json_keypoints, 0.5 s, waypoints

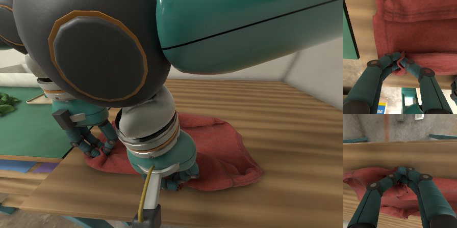R 306 13 19, 15 -16 -98, -3 98 -17, 0, tips 0 -5 146, 12 3 146, -12 6 148. L 354 192 26, -1 0 -100, 4 -100 0, 0, tips 0 9 147, 12 -6 148, -12 -5 147. Base. Head 6 36. Camera 195 9 255, 81 8 -58, 10 -100 0
{"right": {"points": [288.1, 32.5, 135.8, 305.9, 2.9, 20.5, 305.3, 22.6, 17.0], "thumb": [0.0, -5.2, 146.0], "index": [11.5, 2.9, 145.9], "middle": [-11.5, 5.9, 147.9]}, "left": {"points": [354.2, 191.2, 145.9, 354.0, 181.8, 25.8, 353.2, 201.8, 25.9], "thumb": [0.0, 8.5, 146.8], "index": [11.5, -5.6, 147.8], "middle": [-11.5, -5.4, 147.1]}, "base": [0.0, 0.0, 0.000], "head": [0.099, 0.621]}

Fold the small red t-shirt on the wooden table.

{"right": {"points": [305.6, 17.0, 163.4, 313.1, -3.1, 44.9, 314.1, 17.0, 43.3], "thumb": [0.0, 9.1, 138.8], "index": [11.5, -5.2, 142.6], "middle": [-11.5, -8.2, 141.8]}, "left": {"points": [352.7, 194.1, 157.8, 352.3, 184.8, 37.8, 351.4, 204.8, 37.9], "thumb": [0.0, -21.8, 128.2], "index": [11.5, 18.4, 134.1], "middle": [-11.5, 16.4, 134.9]}, "base": [0.0, 0.2, 0.000]}
